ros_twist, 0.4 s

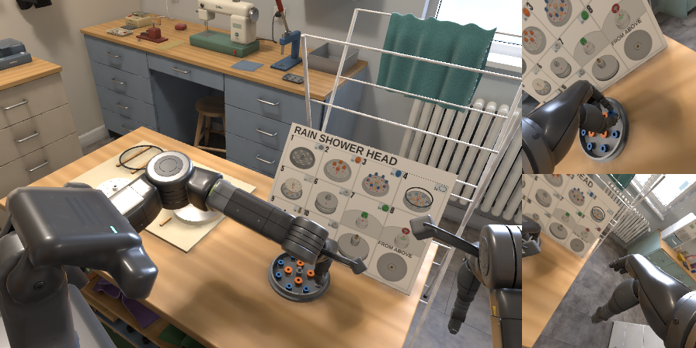R 557 -277 255, 0 0 -100, 97 24 0, 96, tips 15 -12 123, 21 106 124, 4 106 125, -13 107 122, -28 104 102. L 580 -9 43, 0 0 -100, -96 -28 0, 3, tips 15 -33 125, 15 -59 126, 7 -44 69, -10 -41 62, -21 -40 56. Base. Camera 61 -323 748, 57 58 -58, 73 -68 3

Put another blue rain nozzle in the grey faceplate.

right_twist: {linear: {x: 0.000, y: 0.000, z: 0.000}, angular: {x: 0.00, y: 0.00, z: 0.00}}
right_gripper: {position: 0.096}
right_thumb: {thumb_x: 0.000, thumb_y: 0.000, thumb_z: 0.000}
right_index: {index_x: 0.000, index_y: 0.000, index_z: 0.000}
right_middle: {middle_x: 0.000, middle_y: 0.000, middle_z: 0.000}
right_ring: {ring_x: 0.000, ring_y: 0.000, ring_z: 0.000}
right_little: {little_x: 0.000, little_y: 0.000, little_z: 0.000}
left_twist: {linear: {x: -0.001, y: 0.005, z: -0.001}, angular: {x: 0.00, y: 0.00, z: 0.00}}
left_gripper: {position: 0.000}
left_thumb: {thumb_x: 0.000, thumb_y: 0.000, thumb_z: 0.000}
left_index: {index_x: 0.000, index_y: 0.000, index_z: 0.000}
left_middle: {middle_x: 0.000, middle_y: 0.000, middle_z: 0.000}
left_ring: {ring_x: 0.000, ring_y: 0.000, ring_z: 0.000}
left_little: {little_x: 0.000, little_y: 0.000, little_z: 0.000}
cmd_vel: {linear: {x: 0.000, y: 0.000}, angular: {z: 0.000}}
